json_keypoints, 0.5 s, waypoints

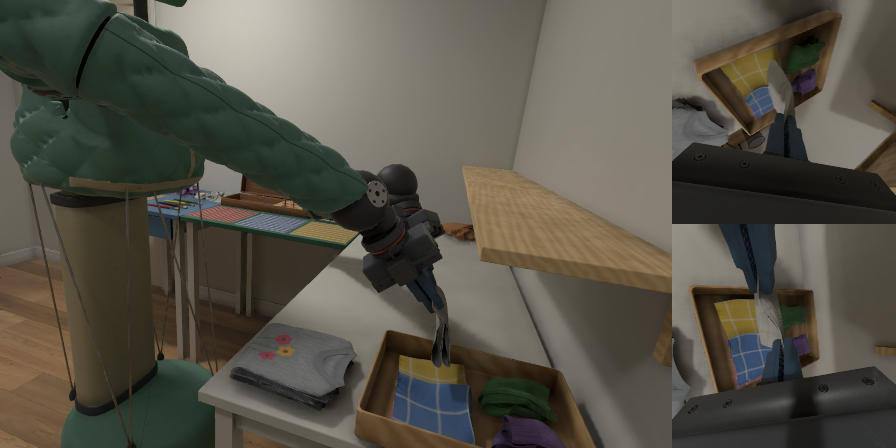R 931 -301 961, 60 27 -75, 77 8 64, 3. L 915 -219 962, 45 -51 -73, 72 -28 64, 3. Base. Camera 931 -849 1213, -29 92 -25, 94 32 8
{"right": {"points": [859.4, -333.9, 1051.8, 922.4, -302.1, 954.0, 940.1, -300.2, 968.8]}, "left": {"points": [860.8, -157.1, 1049.5, 923.0, -222.0, 969.2, 906.1, -215.6, 954.2]}, "base": [0.0, 0.0, 0.000]}

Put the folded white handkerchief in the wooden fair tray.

{"right": {"points": [913.8, -333.7, 996.7, 988.3, -301.1, 907.9, 1002.1, -299.7, 922.2]}, "left": {"points": [912.0, -155.2, 989.1, 984.9, -219.5, 918.0, 971.9, -214.9, 903.4]}}
